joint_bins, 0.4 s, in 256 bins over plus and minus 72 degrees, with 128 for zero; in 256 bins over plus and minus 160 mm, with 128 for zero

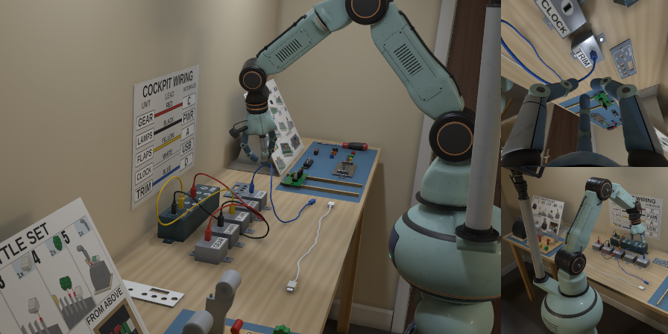R joints 5 31 98 -20 53 69, 493 -115 154, -9 -27 -96, 48 -85 19, 22, tips 0 -19 146, 16 10 146, -16 10 146. Torso joints 319. Base. Camera 95 1558 636, 24 -93 -29, -96 -27 7

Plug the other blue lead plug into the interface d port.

126 126 133 118 130 108 40 128 128 128 128 128 128 128 128 128 128 128 128 128
